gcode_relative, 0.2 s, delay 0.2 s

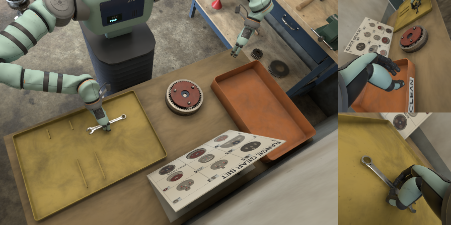R 450 -242 0, 0 0 -100, 100 -1 0, 3, tips 15 27 89, 16 49 90, 6 36 61. L 430 387 168, 1 0 -100, -64 77 0, 20, tips 12 -23 104, 20 -55 106, 6 -56 105. Base. Camera 828 -257 890, -32 29 -90, 47 88 12

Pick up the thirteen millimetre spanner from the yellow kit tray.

T1 G91 G1 X-0.2 Y-0.2 Z17.5 A0.0 B0.0 C0.0 S0.6
T1 M100 (middle) 0.0 0.0 -1.0
T2 G91 G1 X0.3 Y-0.1 Z-0.1
